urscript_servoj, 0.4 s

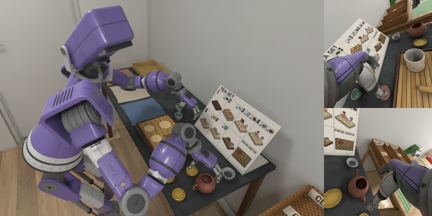R joints 50 37 -25 119 14 -105 61, 500 -258 913, 0 0 -100, 84 -54 0, 96, tips 15 -12 123, 21 106 124, 4 106 125, -13 107 122. L joints 65 35 -38 100 50 -74 3, 554 131 903, -1 1 -100, -81 59 1, 74, tips 15 -2 124, 24 -91 125, 7 -91 125, -10 -40 66. Torso joints 440. Base. Camera 185 -762 1636, 19 79 -59, 98 -21 3
servoj([0.8799, 0.6501, -0.4361, 2.0725, 0.2440, -1.8260, 1.0569]) # right
rq_move(0) # right
set_thumb([0.015, -0.012, 0.123]) # right
set_index([0.021, 0.106, 0.124]) # right
set_middle([0.004, 0.106, 0.125]) # right
set_ring([-0.013, 0.107, 0.122]) # right
servoj([1.1330, 0.6180, -0.6551, 1.7479, 0.8786, -1.2884, 0.0519]) # left
rq_move(58) # left
set_thumb([0.015, -0.002, 0.124]) # left
set_index([0.024, -0.091, 0.125]) # left
set_middle([0.007, -0.091, 0.125]) # left
set_ring([-0.010, -0.040, 0.066]) # left
set_torso([0.440])
set_base([0.000, 0.000, 0.0000])

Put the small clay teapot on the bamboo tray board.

servoj([0.9341, 0.5363, -0.5192, 1.8993, 0.1199, -1.7895, 1.1222]) # right
servoj([1.1106, 0.6433, -0.6307, 1.5745, 0.9458, -1.1709, -0.1241]) # left
rq_move(57) # left
set_index([0.024, -0.092, 0.125]) # left
set_base([0.000, 0.000, 0.0002])
